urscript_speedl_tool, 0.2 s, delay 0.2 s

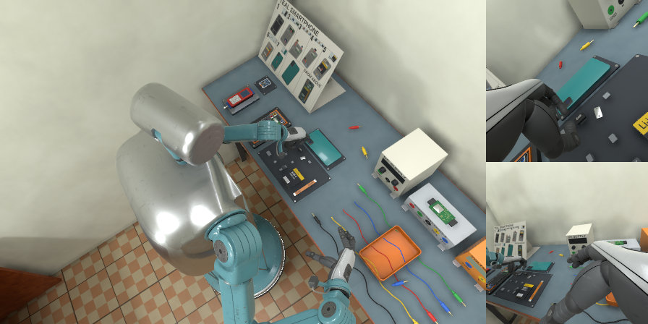R 67 998 215, -43 57 69, 85 0 53, 96, tips 15 -12 123, 21 106 124, 4 106 125. L 10 1191 645, 0 100 0, -88 0 -48, 7, tips 17 -32 106, 18 -63 107, 6 -43 74. Base. Camera 1224, -16 88 44, 98 17 0

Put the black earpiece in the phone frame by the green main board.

speedl(in_tool([0.000, 0.000, 0.000, 0.00, 0.00, 0.00]), a=5) # right
rq_move(0) # right
set_thumb([0.000, 0.000, 0.000]) # right
set_index([0.000, 0.000, 0.000]) # right
set_middle([0.000, 0.000, 0.000]) # right
speedl(in_tool([0.001, -0.003, 0.002, 0.01, -0.02, 0.00]), a=5) # left
rq_move(237) # left
set_thumb([0.000, 0.000, 0.000]) # left
set_index([0.000, 0.000, 0.000]) # left
set_middle([0.000, 0.000, 0.000]) # left
set_base([0.000, 0.000, 0.00])
